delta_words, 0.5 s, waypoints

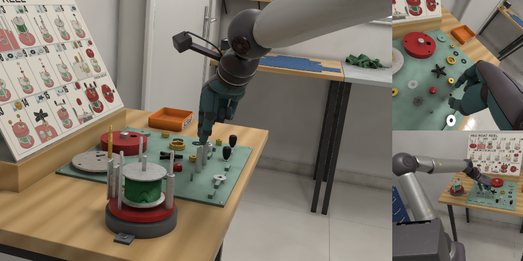R 35 259 822, -15 99 -2, -9 0 100, 12, tips 15 28 124, 15 66 125, 6 43 74, -10 41 66, -21 39 60. Base. Camera 339, 3 29 96, 100 -8 0

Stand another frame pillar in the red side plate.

R right 1 down 28 away 1 tipaway 0 open 1t500500500i499500500m500500499r500500500l500500500 B500500500
